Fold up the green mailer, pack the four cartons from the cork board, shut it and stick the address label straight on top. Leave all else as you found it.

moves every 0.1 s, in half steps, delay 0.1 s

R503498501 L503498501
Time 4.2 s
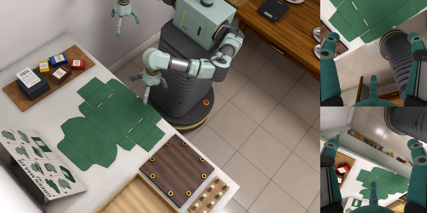C560 R483816552500600500572500431142t500418647i571541647m429541647e459782613 L520814448500600500428500569142t500582647i571459647m429459647e590764448

B501503499
B503510495
B505521490
B508533484
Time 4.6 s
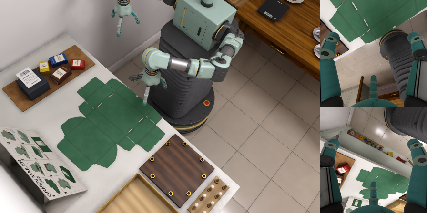C560 R483816552500600500572499430142t500418647i571541647m429541647e460783612 L519814448500600500428501570142t500582647i571459647m429459647e590764447

B511543480
B514551476
B516558473
L501498502 B518563470
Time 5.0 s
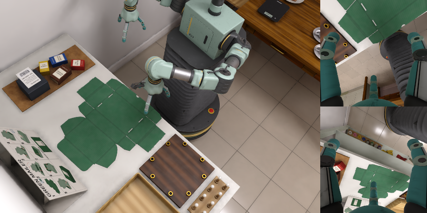C560 R493815541500600500568500426142t500418647i571541647m429541647e471782604 L523815435500600500433500574142t500582647i571459647m429459647e593764432

B518566469
B519568468
B519568468
B518566468
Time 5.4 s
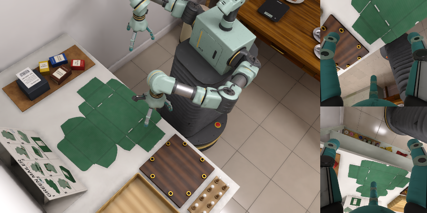C560 R504816527500600500561500420142t500418647i571541647m429541647e489783592 L525814418500600500439500580142t500582647i571459647m429459647e594764409

B517562471
B515557473
B513549477
B511541481
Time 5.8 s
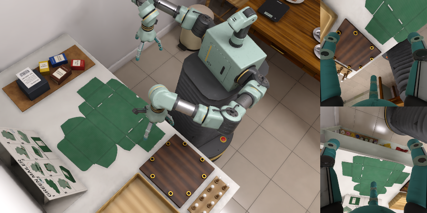C560 R514816511500600500554500416142t500418647i571541647m429541647e504783578 L526815401500600500446500584142t500582647i571459647m429459647e594764387

B508531486
B505520490
B502509495
hold
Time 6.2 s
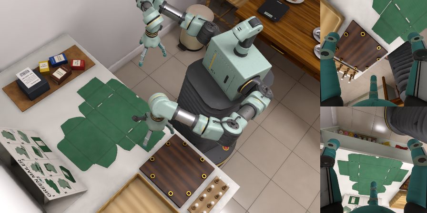C560 R519815504500600500551500414142t500418647i571541647m429541647e512783570 L526815393500600500449500586142t500582647i571459647m429459647e593764375

hold
hold
R503496497
hold
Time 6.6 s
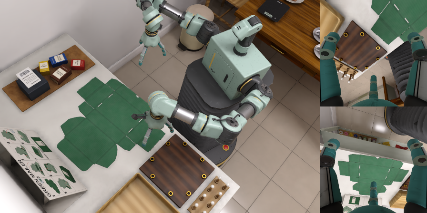C560 R518816505500600500550500414142t500418647i571541647m429541647e513783569 L525814395500600500450500586142t500582647i571459647m429459647e593764375

hold
hold
hold
hold
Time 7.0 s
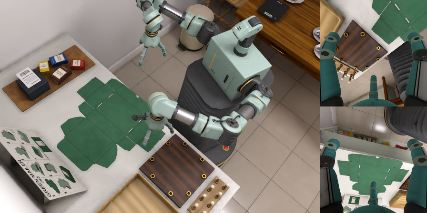C560 R518815504500600500551500414142t500418647i571541647m429541647e513782569 L526815394500600500449500586142t500582647i571459647m429459647e593764375

hold
R505498497499498498500
R508500498500496496500 L504498498
R510502498499494494500
R514506498498492492500
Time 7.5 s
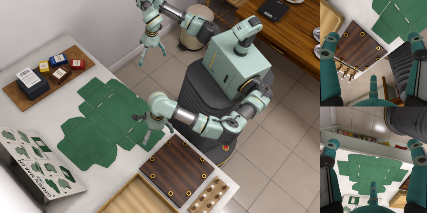C560 R519816505501600500551499414142t500418647i571541647m429541647e513783569 L526815394500600500450500586142t500582647i571459647m429459647e593764375

R518508496498488490500
R522508496496486486500e499508498
R526510495497484484500e499508503
R529510496495482480500e499512503
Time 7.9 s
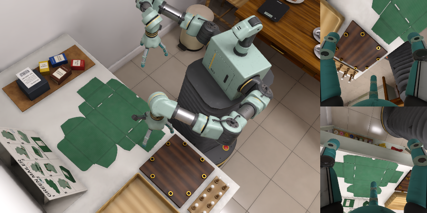C560 R521817504506600499556496417142t500418647i571541647m429541647e512784569 L526815394500600500450500586142t500582647i571459647m429459647e593764375

R532512494494480478500e497516499
R538512491491476476500e498518501
R542512492489476472500e499518503
R546510490488474468500e498520501
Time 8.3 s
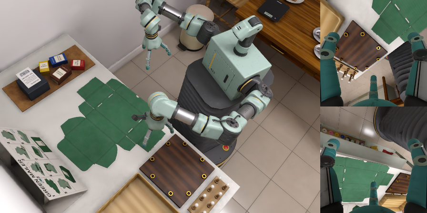C560 R525819503517598498563487423142t500418647i571541647m429541647e512786570 L526815394500600500450500586142t500582647i571459647m429459647e593764375

R550506490484474465500e499524503
R554504488482474462500e499526503
R556502487480474461500e499530503
R559498484476474458500e500528504
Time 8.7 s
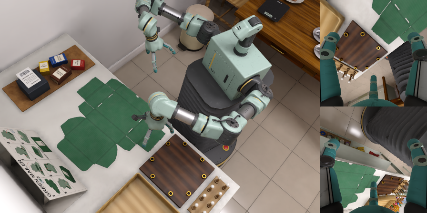C560 R533821502535593494569470435142t500418647i571541647m429541647e512789571 L526815394500600500450500586142t500582647i571459647m429459647e593764375

R561490483473476455500e502528508
R562484482469478452500e503528505
R561476481468480451500e502530510
R561470479465484448500e503534507
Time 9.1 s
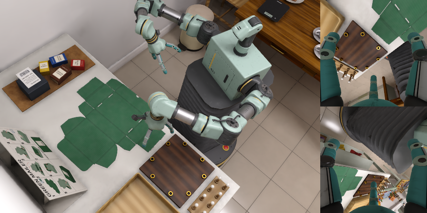C560 R543820499557581489567446450142t500418647i571541647m429541647e513794572 L526815394500600500450500586142t500582647i571459647m429459647e593764375

R557460476462488447500e503534507
R551454472459492444500e505534511
R542444472458498442500e507532510
R534436469457504440500e508534512
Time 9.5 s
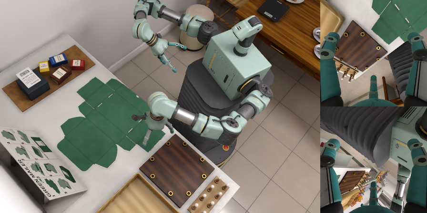C560 R552814496578559480552421468142t500418647i571541647m429541647e513799574 L526815394500600500450500586142t500582647i571459647m429459647e593764375

R522430466456510439500e509536516
R509426463456516439500e509538511
R493422461457522436500e511536515
R477420460460528437500e513534518
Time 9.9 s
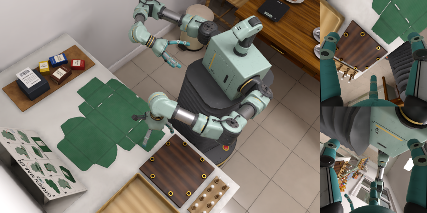C560 R556804490591526468523403487142t500418647i571541647m429541647e515804576 L526815394500600500449500586142t500582647i571459647m429459647e593764375

R458424457464536435500e514536516
R439428458466542436500e515534517
R420436455473548436500e516536517
R401450457478552438500e517534518
